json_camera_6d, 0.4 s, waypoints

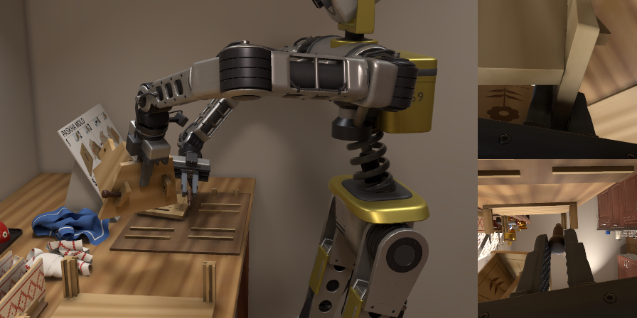R -134 90 1631, 5 65 -76, 98 12 16, 16. L -213 42 1341, -22 80 55, 51 58 -64, 11. Base. Camera 1388, 0 -96 -27
{"right": {"position": [-0.134, 0.090, 1.631], "rotation": [-0.194, 0.749, 0.633, 0.980, 0.117, 0.163], "gripper": 0.016}, "left": {"position": [-0.213, 0.042, 1.341], "rotation": [0.830, -0.146, 0.538, 0.513, 0.575, -0.637], "gripper": 0.011}, "base": [0.000, 0.000, 0.000]}

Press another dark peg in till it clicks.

{"right": {"position": [-0.161, 0.114, 1.591], "rotation": [0.216, 0.801, 0.559, 0.975, -0.145, -0.168], "gripper": 0.000}, "left": {"position": [-0.226, 0.078, 1.348], "rotation": [0.567, -0.215, 0.795, 0.758, 0.515, -0.401], "gripper": 0.000}, "base": [0.000, 0.000, 0.000]}
